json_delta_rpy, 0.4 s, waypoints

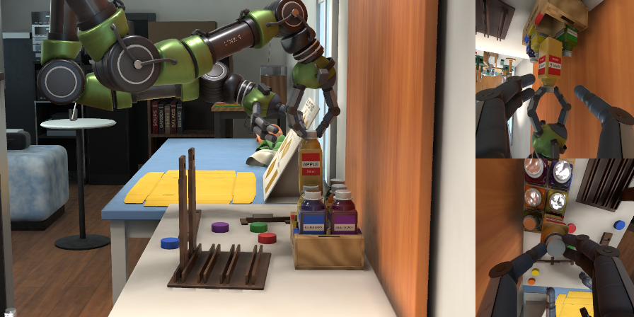R 589 59 245, -5 -1 -100, -97 -25 5, 20, tips 0 -18 144, 12 19 146, -12 18 146. L 545 153 233, 48 -75 -47, 86 51 6, 57, tips 0 37 145, 12 -36 147, -12 -37 146. Base. Camera 475 -1487 425, -2 99 -15, 100 2 0

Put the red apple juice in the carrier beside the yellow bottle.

{"right": {"position": {"x": -0.6, "y": -0.4, "z": -23.6}, "rotation": {"roll": 0.1, "pitch": 0.0, "yaw": 0.2}, "grip": 0.04, "thumb": {"thumb_x": 0.0, "thumb_y": 18.2, "thumb_z": -7.2}, "index": {"index_x": 0.0, "index_y": -19.0, "index_z": -8.7}, "middle": {"middle_x": 0.0, "middle_y": -18.2, "middle_z": -7.7}}, "left": {"position": {"x": -0.1, "y": 0.0, "z": 0.1}, "grip": 0.46, "thumb": {"thumb_x": 0.0, "thumb_y": 0.2, "thumb_z": 0.0}, "index": {"index_x": 0.0, "index_y": -0.4, "index_z": 0.0}, "middle": {"middle_x": 0.0, "middle_y": 0.5, "middle_z": 0.0}}, "base": {"forward": -0.2, "left": 0.2, "turn_left": 0.0}}
